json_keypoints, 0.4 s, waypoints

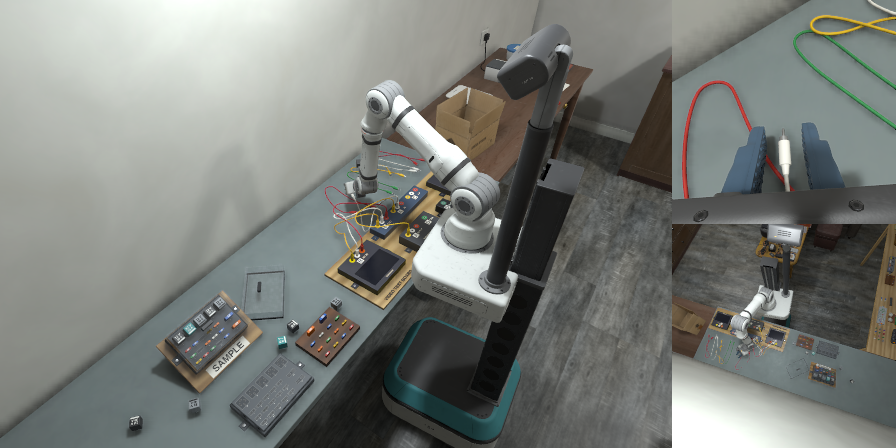R 596 -203 57, 56 -52 -65, -68 -73 0, 27. Base. Camera -178 1125 1279, 40 -61 -68, -85 -52 -4
{"arm": {"points": [528.8, -140.8, 134.0, 612.1, -185.8, 56.5, 579.9, -220.6, 56.6]}, "base": [0.0, 0.0, 0.000]}

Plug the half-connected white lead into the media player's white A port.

{"arm": {"points": [529.3, -141.9, 127.8, 610.3, -189.3, 50.4, 582.9, -219.0, 50.4]}, "base": [0.1, 0.0, 0.000]}
